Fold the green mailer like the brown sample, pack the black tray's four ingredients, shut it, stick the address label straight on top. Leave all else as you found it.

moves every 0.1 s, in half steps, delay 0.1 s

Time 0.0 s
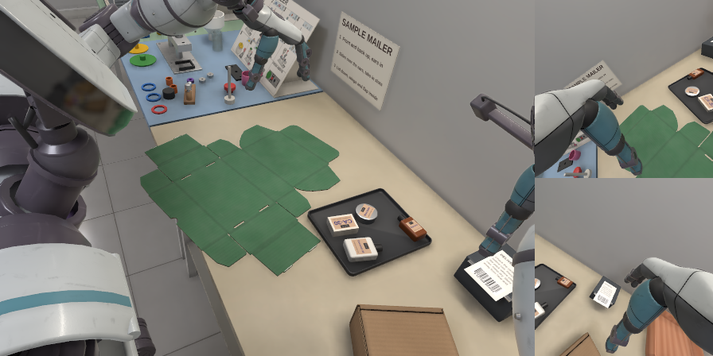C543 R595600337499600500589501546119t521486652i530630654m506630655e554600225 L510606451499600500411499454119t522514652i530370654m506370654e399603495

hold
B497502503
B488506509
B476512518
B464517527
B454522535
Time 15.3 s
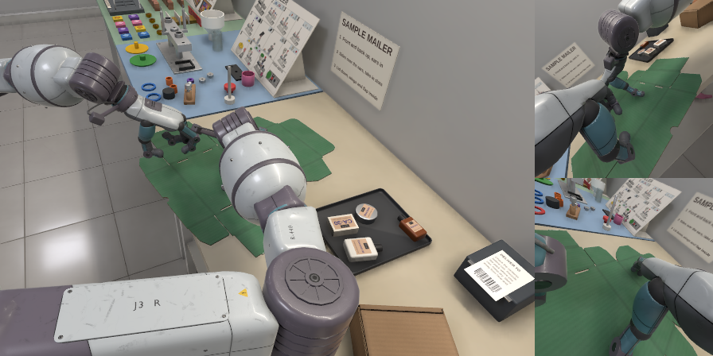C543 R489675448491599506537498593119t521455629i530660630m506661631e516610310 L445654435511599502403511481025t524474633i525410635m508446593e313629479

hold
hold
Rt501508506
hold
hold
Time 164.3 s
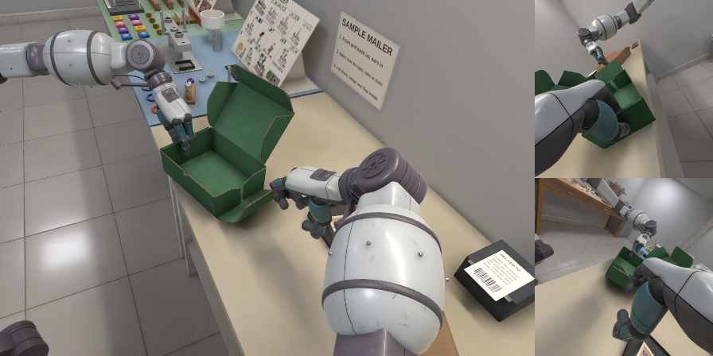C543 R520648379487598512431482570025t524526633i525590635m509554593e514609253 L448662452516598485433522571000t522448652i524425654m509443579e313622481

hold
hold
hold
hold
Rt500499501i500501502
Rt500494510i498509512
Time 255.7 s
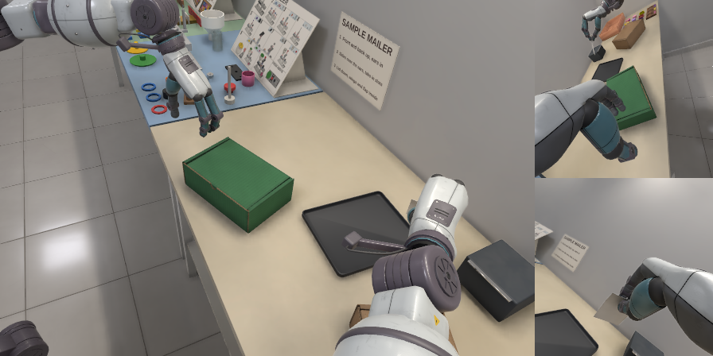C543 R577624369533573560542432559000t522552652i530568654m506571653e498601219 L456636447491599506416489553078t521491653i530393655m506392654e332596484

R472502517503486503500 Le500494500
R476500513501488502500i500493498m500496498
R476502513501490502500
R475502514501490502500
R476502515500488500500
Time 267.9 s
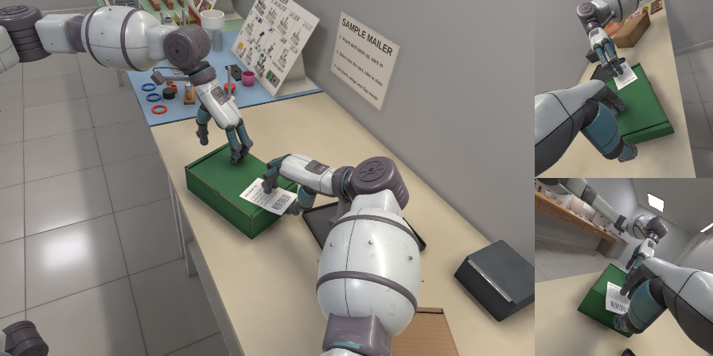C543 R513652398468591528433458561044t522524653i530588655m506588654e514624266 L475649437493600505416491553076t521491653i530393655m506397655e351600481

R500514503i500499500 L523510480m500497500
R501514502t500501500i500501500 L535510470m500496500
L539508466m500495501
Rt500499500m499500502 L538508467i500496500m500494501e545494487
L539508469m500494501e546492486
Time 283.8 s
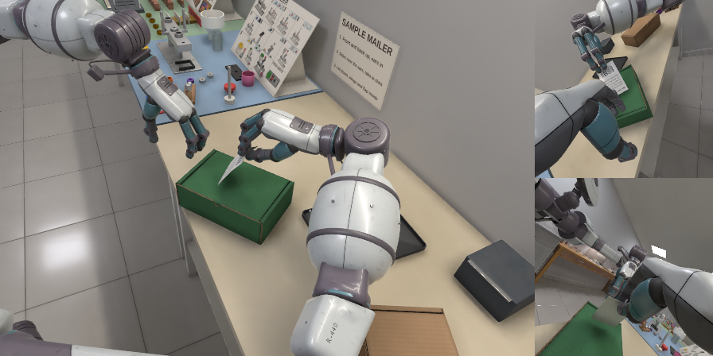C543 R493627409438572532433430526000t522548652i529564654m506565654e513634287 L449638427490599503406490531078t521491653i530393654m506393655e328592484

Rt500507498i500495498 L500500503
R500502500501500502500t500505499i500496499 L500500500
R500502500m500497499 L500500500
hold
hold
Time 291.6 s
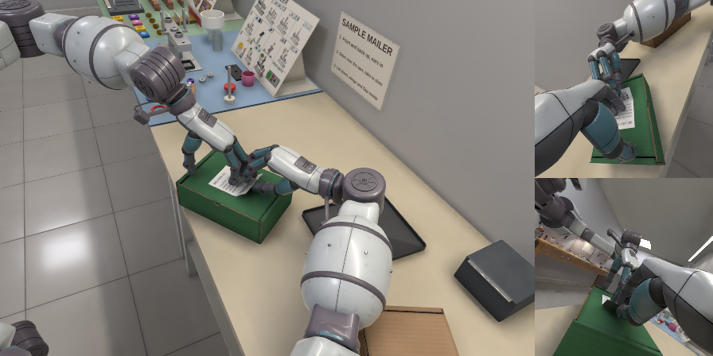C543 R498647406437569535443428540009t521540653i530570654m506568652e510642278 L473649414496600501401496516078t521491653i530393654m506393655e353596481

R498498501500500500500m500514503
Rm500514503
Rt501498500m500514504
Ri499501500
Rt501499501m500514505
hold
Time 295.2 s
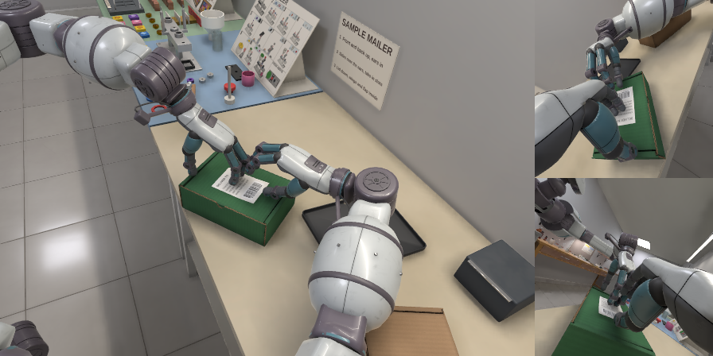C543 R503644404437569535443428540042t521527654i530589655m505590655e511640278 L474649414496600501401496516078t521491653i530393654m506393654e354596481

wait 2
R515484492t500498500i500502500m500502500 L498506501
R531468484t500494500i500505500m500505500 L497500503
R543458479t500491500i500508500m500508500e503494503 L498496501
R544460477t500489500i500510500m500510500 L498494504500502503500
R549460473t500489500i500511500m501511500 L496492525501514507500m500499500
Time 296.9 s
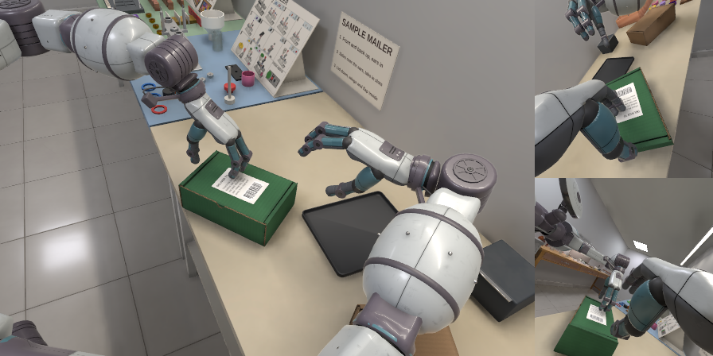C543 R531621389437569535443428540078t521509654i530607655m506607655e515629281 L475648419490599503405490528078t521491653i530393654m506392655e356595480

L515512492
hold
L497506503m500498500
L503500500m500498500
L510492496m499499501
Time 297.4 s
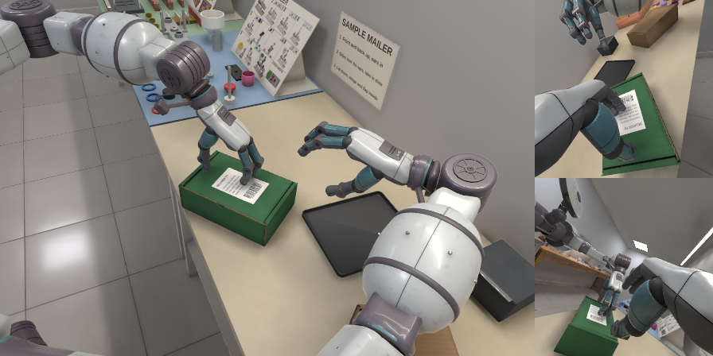C543 R531621389437569535443428540078t521509654i530607655m506607655e515629281 L481648416491600503405490528078t521491653i530393654m506393654e362595478

L535492482
L553498469
L541510477
L516514491
Lm500499500
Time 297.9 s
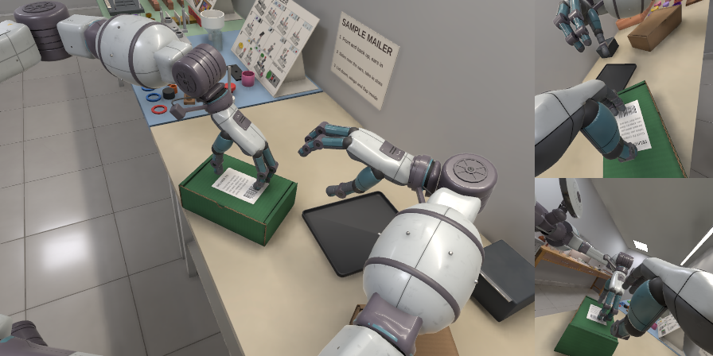C543 R532622388437569535443428540078t521509654i530607655m506607655e515629281 L490648411490599503405489528077t521491653i530393654m505395654e372595475

Lm501497500
L497500500
L493492492e500486500
L482494470e500486500
R499498498 L473498454e502492499
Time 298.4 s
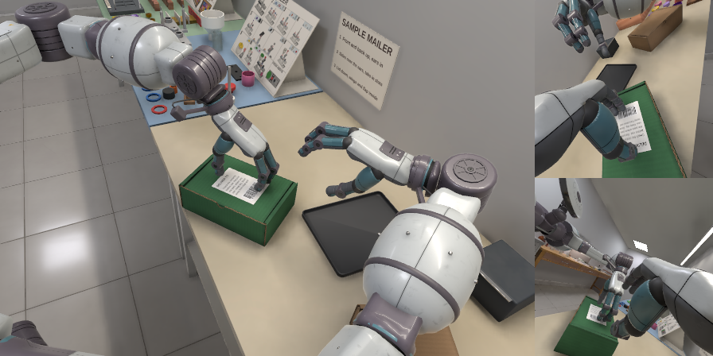C543 R531622389437569535443428540078t521509654i530607655m506607655e515629281 L489648410490599503405490528078t521491653i530393654m506393654e371595475

L480506465
L494512487
L500512500
L500504503
L495498504
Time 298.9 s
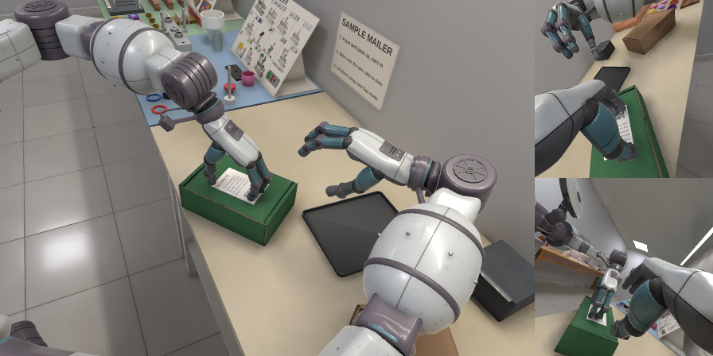C543 R531621389437569535443428540078t521509654i530607655m506607655e515629281 L486649404491600503405490528078t521491653i530393654m506393654e371594475

L488490508m499500501
L465492520
L447498531
L457508524
L484512509e486500505
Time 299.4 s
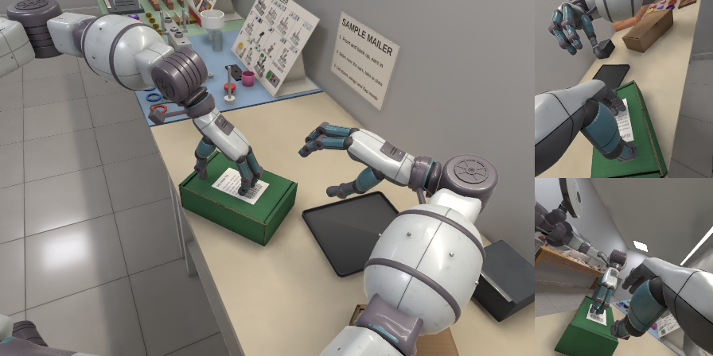C543 R531621389437569535443428540078t521509654i530607655m506607655e515629281 L477648408490599503405490528078t521491653i530393654m506393655e362595478

hold
hold
L497498503
L488490508m501497500
L465492520
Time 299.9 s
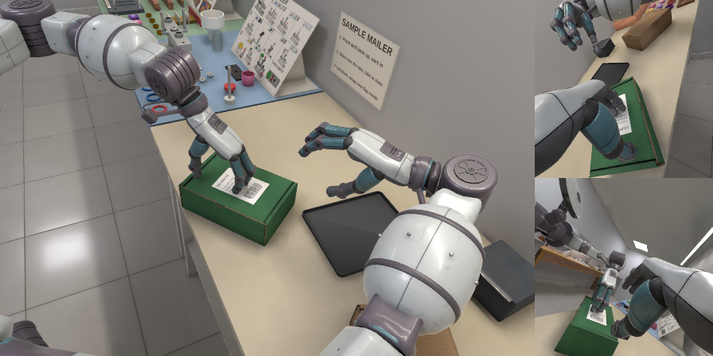C543 R531622388437569535443428540078t521509654i530607655m506607655e515629281 L477649409490599503405490528077t521491653i530393654m505394655e361594479

L446500529m500499500
L459508523
L485512508
L502510499
hold
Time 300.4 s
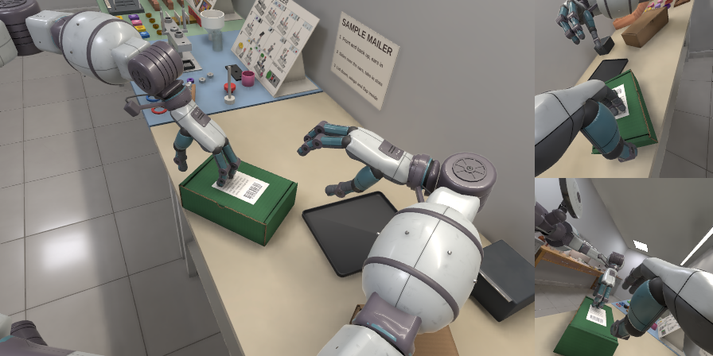C543 R531621389437569535443428540078t521509654i530607655m506607655e515629281 L468649414491600503405490528078t521491653i530393654m506393654e351596481

hold
hold
L500502500i499500500
L500500500m501498501
L502496499
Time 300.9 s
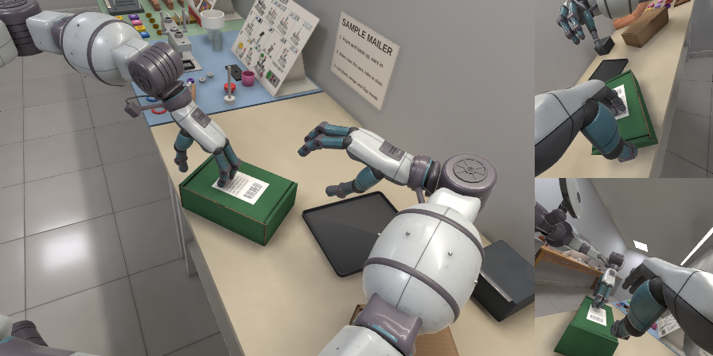C543 R531621389437569535443428540078t521509654i530607655m506607655e515629281 L468649413491600503405490528078t521491653i530393654m505393654e351596481

L502494499e506486498
L500492500e500490500
L498488501m500501500e496490501
L488476508e489490502
L478460514e473482505
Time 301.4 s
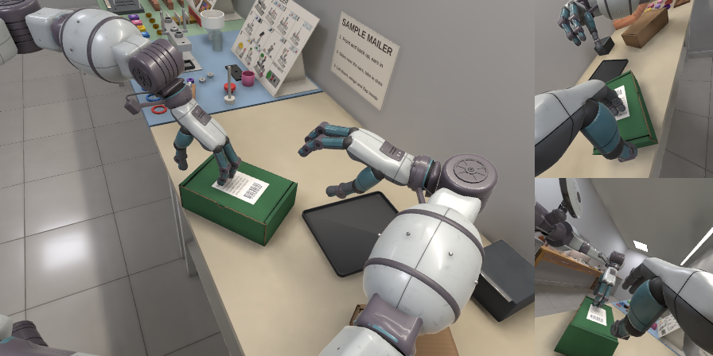C543 R531621389437569535443428540078t521509654i530607655m506607655e515629281 L468647413490599503405490528078t521491653i529393654m506392655e352594481

L466456522
L460454527
L457458533500502500500
L454458538
L451460541500502503500e440484505
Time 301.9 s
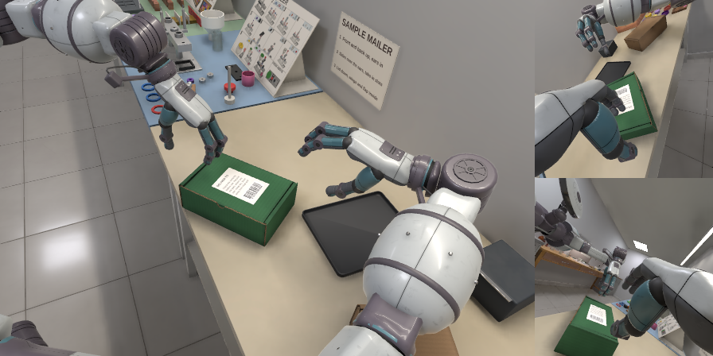C543 R531621389437569535443428540078t521509654i530607655m506607655e515629281 L459635420491600503405490529078t521491653i529393654m506393655e340589483

L451458541500502503500e443482502
L452458539500502500500e442488500
L455462537500502500500e446492499
L473476524e467492499
hold
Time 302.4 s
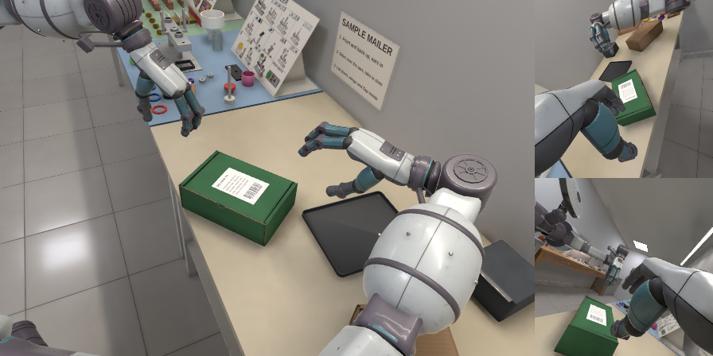C543 R531621389437569535443428540078t521509654i530607655m506607655e515629281 L446624430491600503405490531078t521491653i529393654m506393655e324586483

hold
hold
hold
L498500501
hold
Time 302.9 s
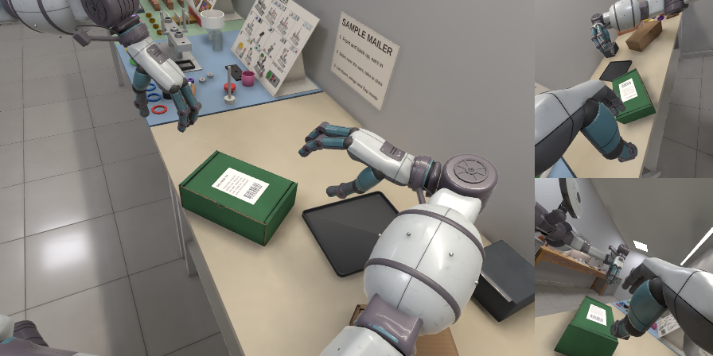C543 R531621389437569535443428540078t521509654i530607655m506607655e515629281 L445623431490599503405490531078t521491653i529393654m506393655e323586483

hold
hold
hold
hold
hold
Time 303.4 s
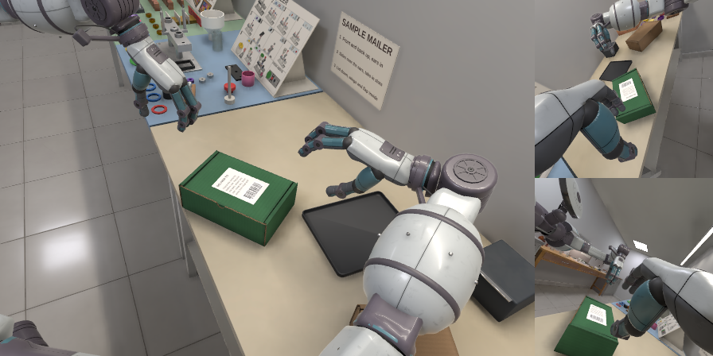C543 R531621389437569535443428540078t521509654i530607655m506607655e515629281 L445623432490599503405490531078t521491653i529393654m506393655e323586483

hold
hold
hold
hold
hold
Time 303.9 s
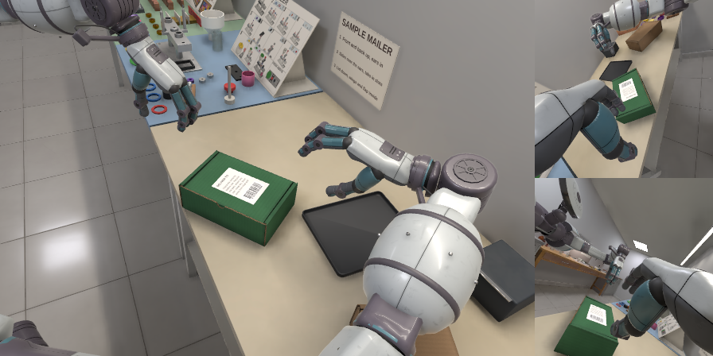C543 R531621389437569535443428540078t521509654i530607655m506607655e515629281 L445623432490599503405490531078t521491653i529393654m506393655e323586483

done
